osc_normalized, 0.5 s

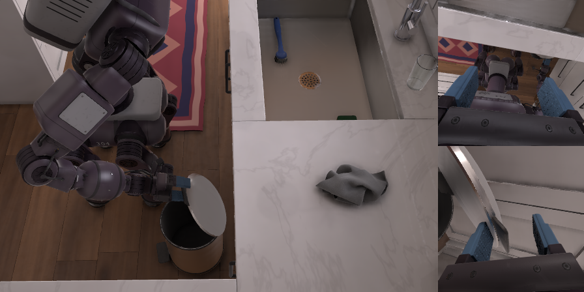R 341 -405 582, 96 0 -27, 27 22 94, 63. L 553 -41 1189, 0 0 -100, 0 -100 0, 94. Camera 473 -1083 1971, -1 52 -85, 100 -1 -1

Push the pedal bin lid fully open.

[0.586, 0.123, 0.212, 0.001, -0.151, 0.216, -0.34, 0.000, 0.000, 0.000, 0.000, 0.000, 0.000, -1.00]
